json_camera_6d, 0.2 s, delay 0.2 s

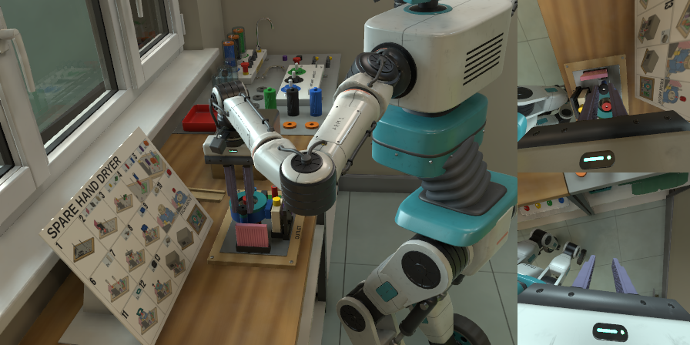R 443 -344 1646, 7 86 50, 49 -46 74, 40. L -36 75 1180, 8 86 50, -98 -2 20, 23. Base. Camera 764, -8 -86 -50
{"right": {"position": [0.443, -0.344, 1.646], "rotation": [-0.866, -0.192, 0.461, 0.494, -0.464, 0.735], "gripper": 0.040}, "left": {"position": [-0.036, 0.075, 1.180], "rotation": [-0.183, 0.505, -0.844, -0.980, -0.023, 0.199], "gripper": 0.023}, "base": [0.000, 0.000, 0.000]}

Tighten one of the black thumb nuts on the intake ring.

{"right": {"position": [0.443, -0.344, 1.646], "rotation": [-0.866, -0.192, 0.461, 0.494, -0.465, 0.735], "gripper": 0.040}, "left": {"position": [-0.036, 0.078, 1.182], "rotation": [-0.498, 0.468, -0.730, -0.863, -0.186, 0.470], "gripper": 0.014}, "base": [0.000, 0.000, 0.000]}
